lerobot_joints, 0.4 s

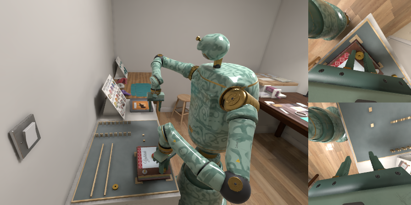R joints 113 46 -112 132 116 -89 20, 358 -172 971, 1 0 -100, 100 1 1, 54. L joints 39 51 -49 126 103 -127 -128, 361 239 865, 0 1 -100, 79 61 0, 24. Torso joints 325. Base. Camera 504 763 1462, -13 -90 -42, -99 13 5
{"right_j1.pos": 112.5, "right_j2.pos": 45.6, "right_j3.pos": -112.3, "right_j4.pos": 131.8, "right_j5.pos": 116.1, "right_j6.pos": -88.7, "right_j7.pos": 19.9, "right_grip.pos": 49, "left_j1.pos": 39.2, "left_j2.pos": 51.0, "left_j3.pos": -49.2, "left_j4.pos": 126.4, "left_j5.pos": 102.6, "left_j6.pos": -126.7, "left_j7.pos": -128.1, "left_grip.pos": 22, "t1.pos": 325.3, "forward.pos": 0.0, "left.pos": 0.0, "turn_left.pos": 0.0}

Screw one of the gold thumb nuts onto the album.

{"right_j1.pos": 112.5, "right_j2.pos": 45.5, "right_j3.pos": -112.3, "right_j4.pos": 131.7, "right_j5.pos": 116.1, "right_j6.pos": -88.7, "right_j7.pos": 19.9, "right_grip.pos": 49, "left_j1.pos": 37.2, "left_j2.pos": 49.8, "left_j3.pos": -46.6, "left_j4.pos": 126.1, "left_j5.pos": 103.0, "left_j6.pos": -128.9, "left_j7.pos": -161.2, "left_grip.pos": 0, "t1.pos": 325.4, "forward.pos": 0.1, "left.pos": 0.0, "turn_left.pos": 0.0}
